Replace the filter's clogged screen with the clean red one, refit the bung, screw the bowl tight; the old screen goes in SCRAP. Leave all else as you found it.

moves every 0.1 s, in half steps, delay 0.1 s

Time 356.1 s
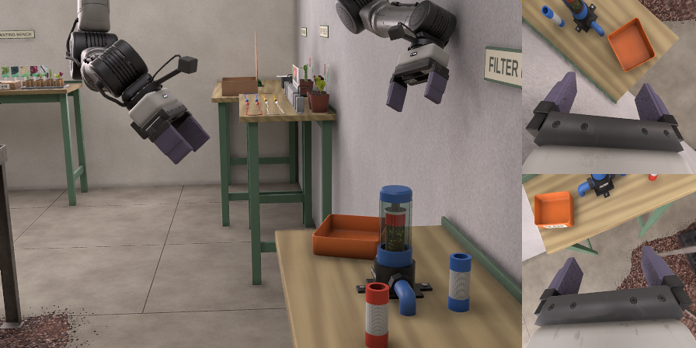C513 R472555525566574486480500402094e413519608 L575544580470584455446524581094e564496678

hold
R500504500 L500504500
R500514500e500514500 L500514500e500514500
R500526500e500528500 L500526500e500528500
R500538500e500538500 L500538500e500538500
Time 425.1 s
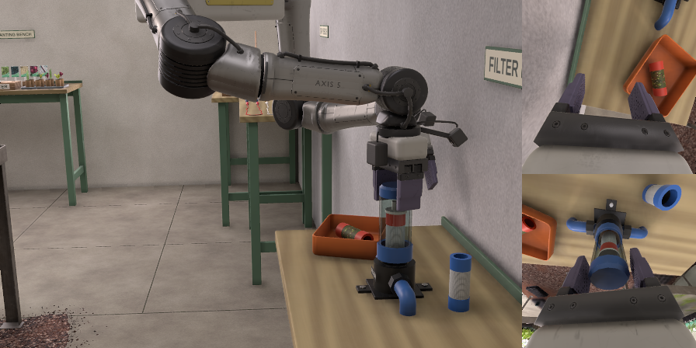C513 R554576511500600499533499406062e474515511 L578587582507580441401500488070e524557673

R500500500500454500500
R500500500500408500500
R498500499502392501500e504476485
R500500500502390501500
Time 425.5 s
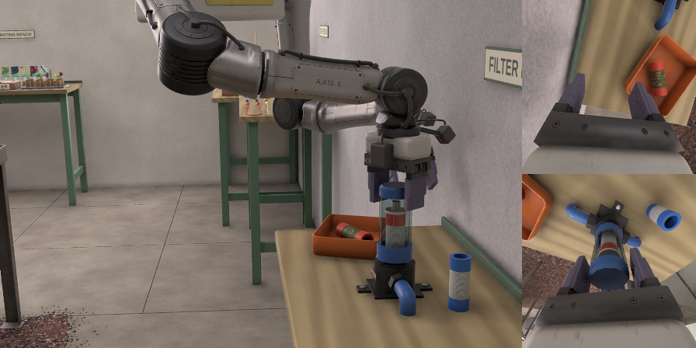C513 R554576511500600499570500428062e474514510 L578587582507580441401500488070e524557673

R500500500500388500500
R500500500501390498500
R500500500502392501500e506478490
R500500500500390500500
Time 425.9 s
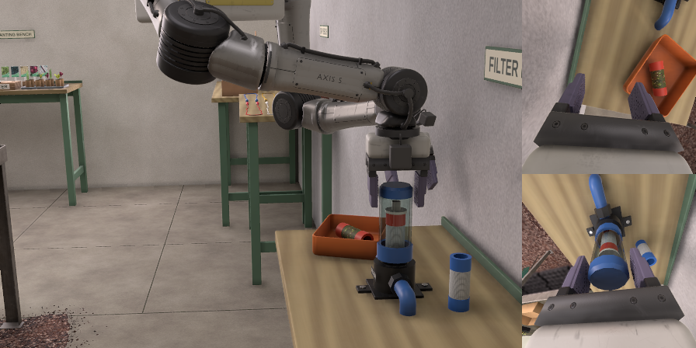C513 R554577511500600500600500504062e475510507 L577588582507580441401500488070e524557673

R500500500500390500500
R499500502500390500500e506480492
R500500500500390500500
R501498498500390500500
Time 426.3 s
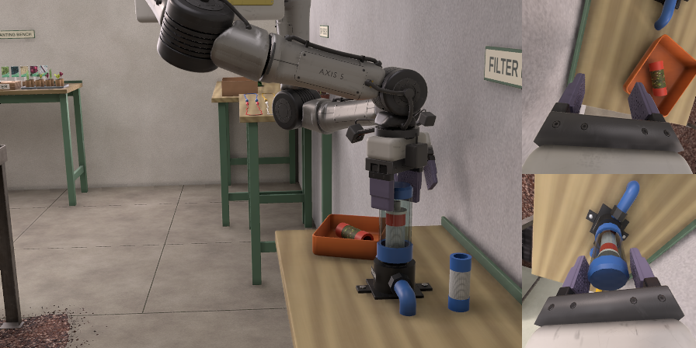C513 R554576511500600500565500576062e476505505 L577587582507580441401500488070e524557673

R500500500500390500500
R499500502500390500500e508482494
R500500500500390500500
R500500500500390500500
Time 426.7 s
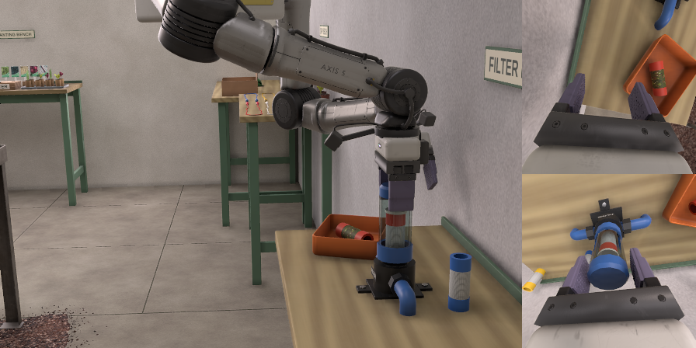C513 R554576511501600500488500599062e477502504 L578587582507580441401500488070e524557673

R500500500500390500500
R499500502499390502500e508484496
R500500500499390502500
R502498501500390500500
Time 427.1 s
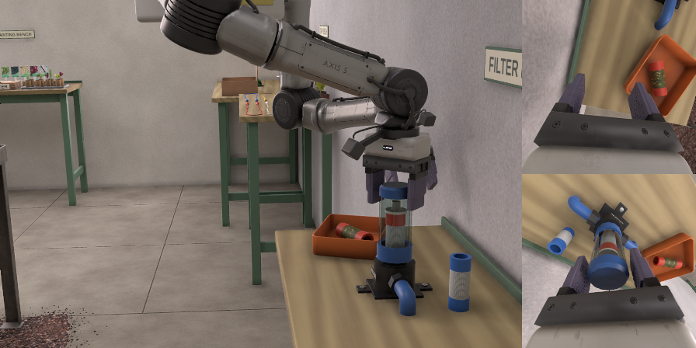C513 R554576511500600500418500558062e479499503 L577587582507580441401500488070e524557673

R500500500500390500500e505486497
R500500500500396500500
R500500500500436500500
R500500500500478500500
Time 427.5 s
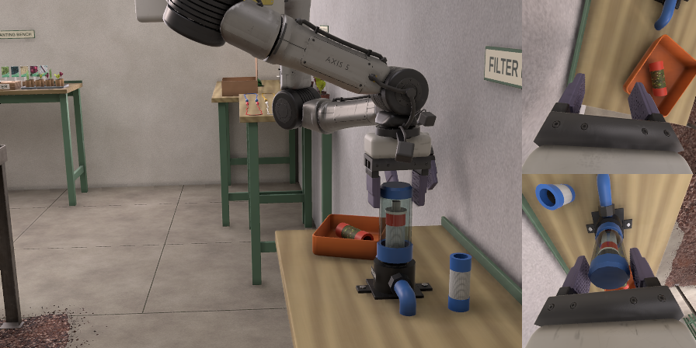C513 R554576511500600500401500485062e480496503 L578587582508580441401500488070e524557673

hold
R500500500500500500478
hold
hold
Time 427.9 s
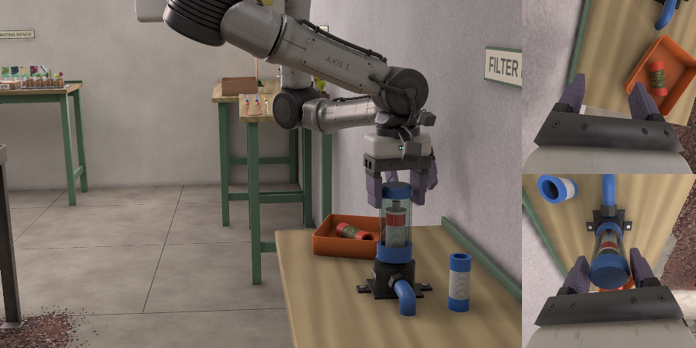C513 R554576511500600500402500481060e480496503 L578587582507580441401500488070e524557673

hold
hold
hold
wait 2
R502500501500544500500
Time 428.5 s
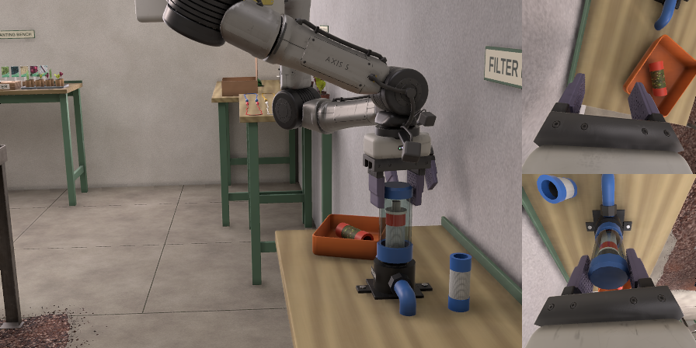C513 R554576511500600500402500481052e480496503 L577587582507580441401500488070e524557673

R502500501500586500500e499506502
R500500500500602500500
R500500500500602500500
R500500500500602500500
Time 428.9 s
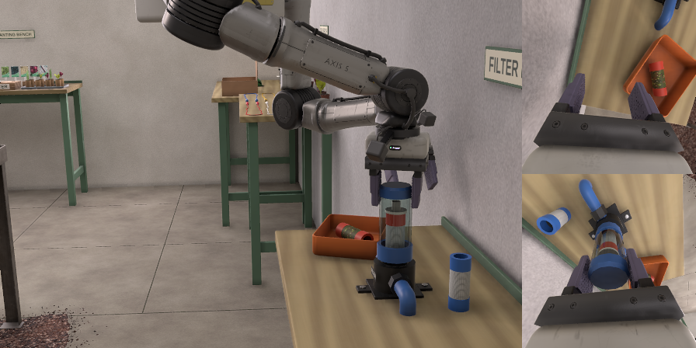C513 R554576511500600500408500540052e480497503 L578587582507580441401500488070e524557673

R500500500500602500500e496510502
R500500500500602500500
R499500502500602500500
R499500502500602500500
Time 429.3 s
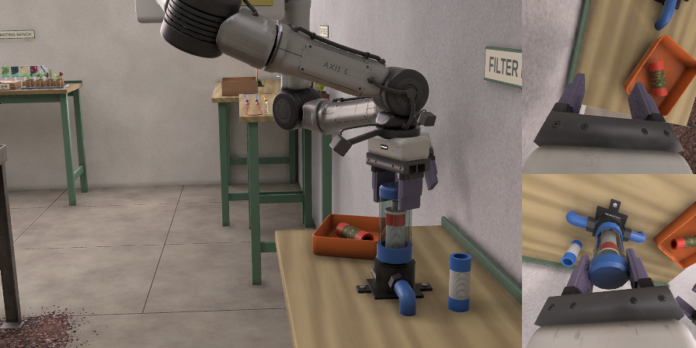C513 R554577511500600500462500592052e478500504 L578587582508580441401500488070e524557673

R499500502500602500500e495510503
R499500502500602500500
R499500502500602500500
R499500502500602500500
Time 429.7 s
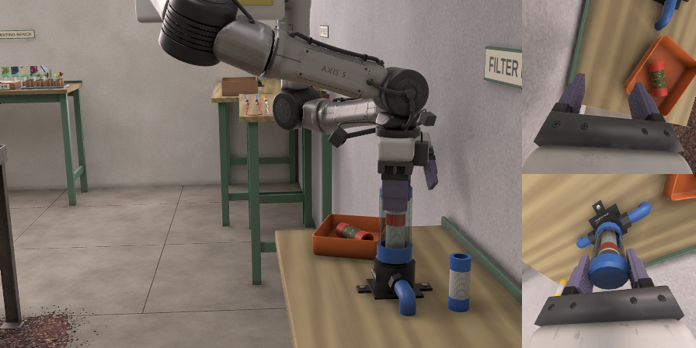C513 R554577511500600500537500593052e477503505 L578587582508580441401500488070e524557673

R500500503500602500500e496512505
R500500503500602500500
R500500503500602500500
R500500503500604500500
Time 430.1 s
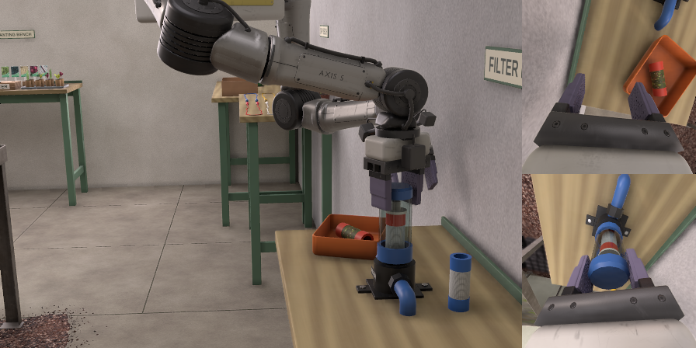C513 R554577511500600500591500541052e476506506 L578587582507580441401500488070e524557673

R500500503500602500500e496514507
R500500503500602500500
R502500504500602500500
R502500504500602500500e498516509
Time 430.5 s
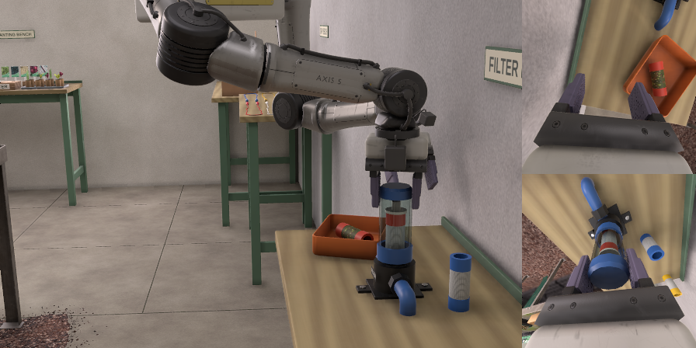C513 R554577511500600500594500466052e474510508 L578587582507580441401500488070e524557673

R502500504500602500500
R502500504500602500500
R502500504500594500510
R503500503500558500500
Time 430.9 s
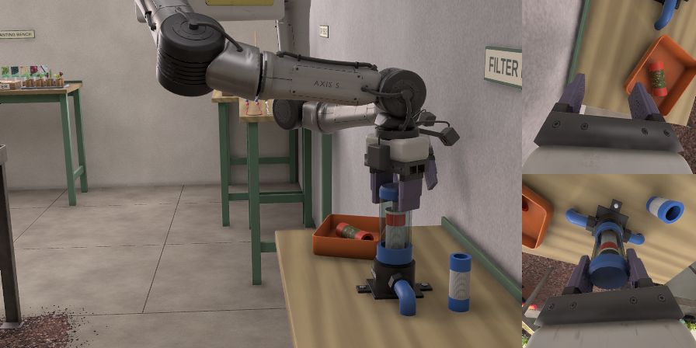C513 R554577511500600500544500410052e473514510 L577588582507580441401500488070e524557673

R503500503500522500500
hold
hold
hold
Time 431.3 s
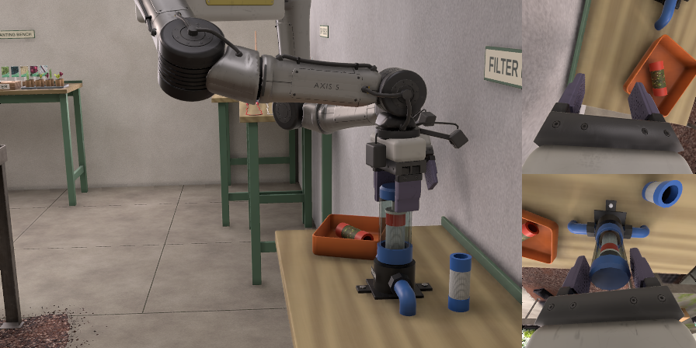C513 R554577511500600500528500404062e473516511 L578587582508580441401500488070e524557673

hold
hold
R500500500500452500500e503484490
R500500500500406500500
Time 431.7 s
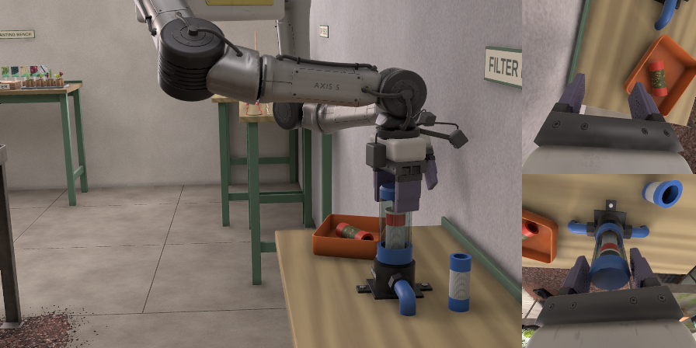C513 R554577511500600500532500405062e473516511 L578587582507580441401500488070e524557673

R500498497500390500500
R500500500500390500500
R499500502500390500500e506476487
R500500500500390500500
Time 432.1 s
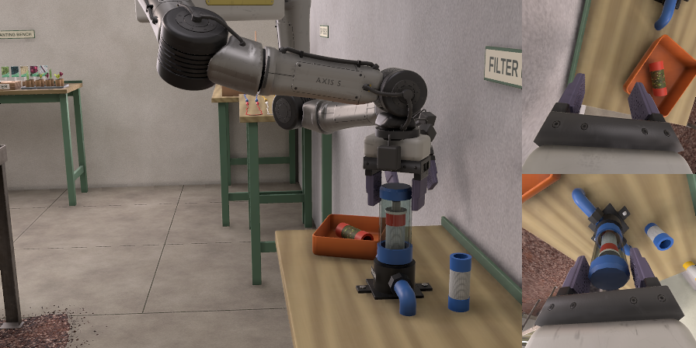C513 R554577511500600500595500468062e475511508 L578588582507580441401500488070e524557673

R501500498500390500500
R500500500500390500500
R499500502500390500500e508480491
R500500500500388500500
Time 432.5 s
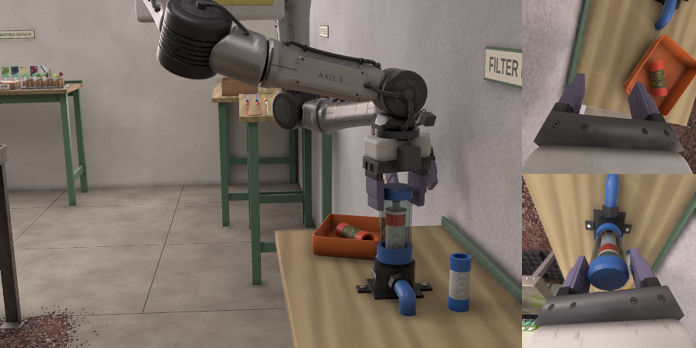C513 R554577511500600500592500539062e475508506 L578588582507580441401500488070e524557673

R501498498499388502500
R500500500499390502500
R499500502500390500500e508482494
R500500500502390501500
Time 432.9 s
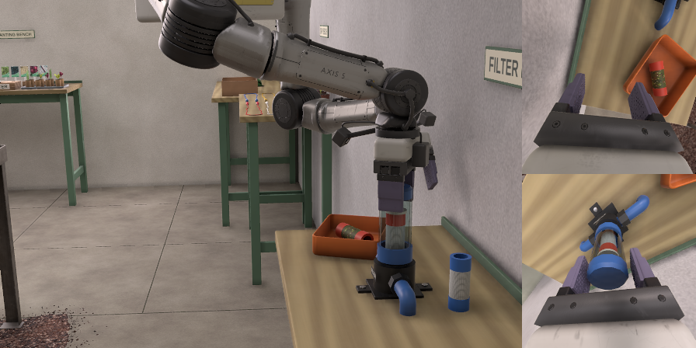C513 R554577511500600500532500595062e477504505 L578587582508580441401500488070e524557673

R501498498500390500500
R500500500500390500500
R499500502500390500500e508482494
R500500500500388500500
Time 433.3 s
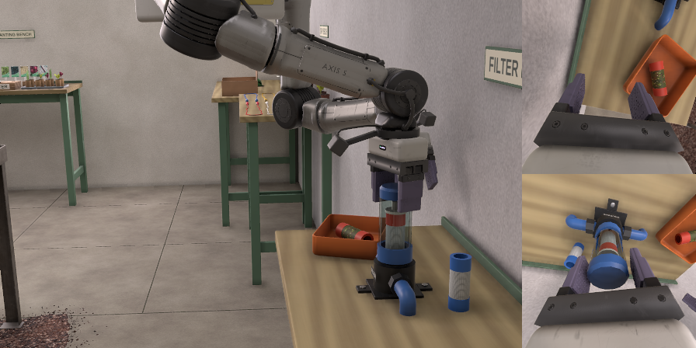C513 R554577511500600500452500588062e478501504 L577588582507580441401500488070e524557673

R500500500500390500500
R500500500500390500500
R500500500500388500500e508486496
R500500500500398500500
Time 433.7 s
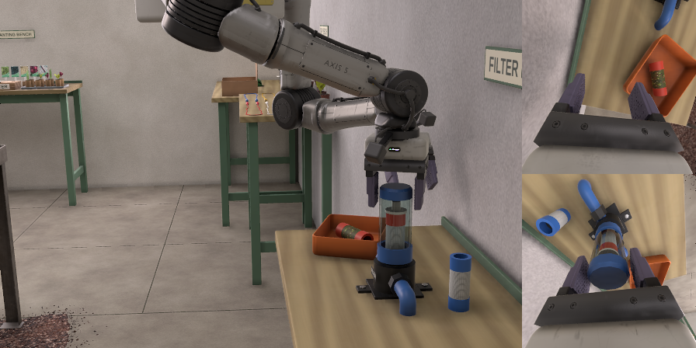C513 R554577511500600500403500523062e479498503 L577588582507580441401500488070e524557673

R500500500500436500500
hold
R500500500500496500500
R500500500500500500478
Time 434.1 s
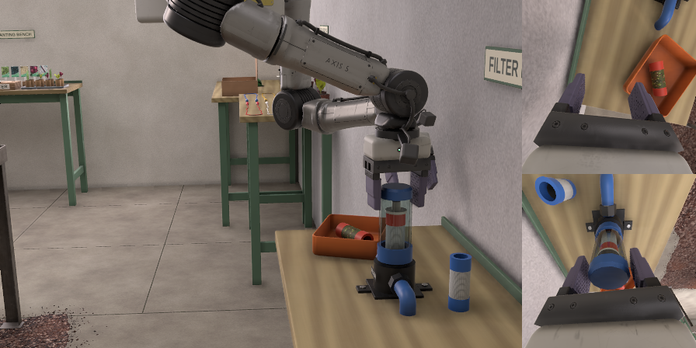C513 R554577511500600500401500484062e480496503 L578587582507580441401500488070e524557673

hold
R500500500
hold
hold
hold
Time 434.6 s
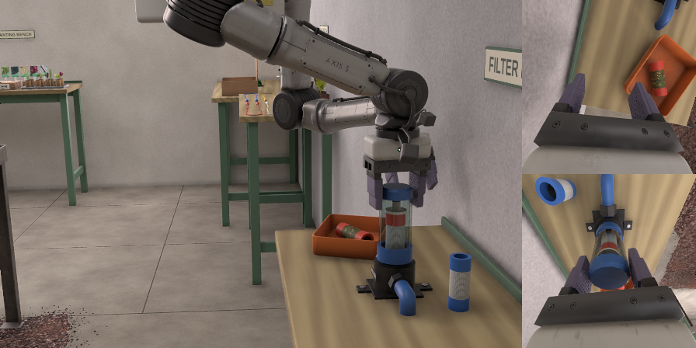C513 R554577511500600500401500484053e480496503 L578587582507580441401500488070e524557673

hold
hold
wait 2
R500500500500546500500
R500500500500592500500
